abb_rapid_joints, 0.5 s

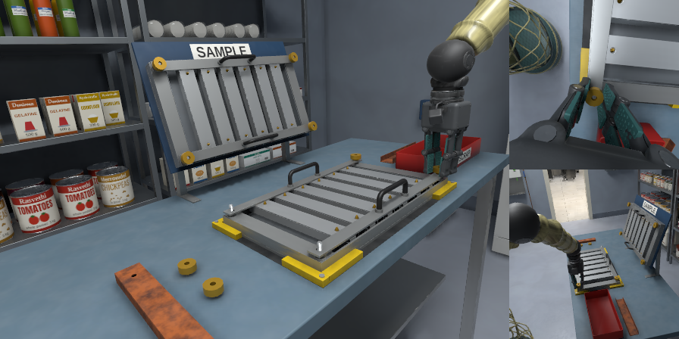R joints 146 50 18 129 -76 -53 -5, 555 -322 56, 0 0 -100, 85 -53 0, 24. Torso joints 606. Base. Camera 577 499 295, 48 -83 -29, -87 -48 -8
MoveAbsJ [145.6,50.2,18.4,129.4,-76.3,-53.2,-4.5], vmax, fine, tool0;
g_MoveTo 24.5;
Set_torso [606.3];
Set_base [0.0,0.0,0.0];

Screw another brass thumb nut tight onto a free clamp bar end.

MoveAbsJ [146.0,50.3,18.4,129.5,-75.9,-53.5,-5.2], vmax, fine, tool0;
g_MoveTo 39.7;
